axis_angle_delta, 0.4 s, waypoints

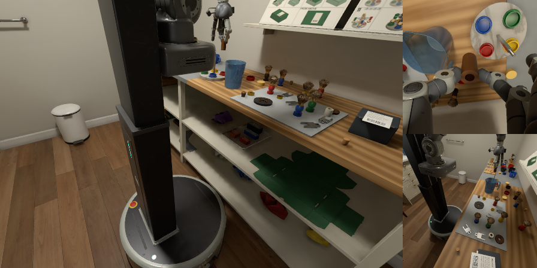R 534 340 1103, 13 -3 -99, 22 98 0, 22, tips 0 -24 175, 30 96 176, 0 21 178, -30 94 176. Base. Camera -251 -608 1226, 47 69 -55, 84 -55 3

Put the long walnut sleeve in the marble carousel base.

position: 1.6 9.5 0.6; rotation: 0.71 -0.65 0.27 0.5; gripper: 0.8; thumb: 0.0 1.7 -0.7; index: 0.0 0.0 0.0; middle: 0.0 -2.9 -1.3; ring: 0.0 0.0 0.0
base: 0.0 0.0 0.0
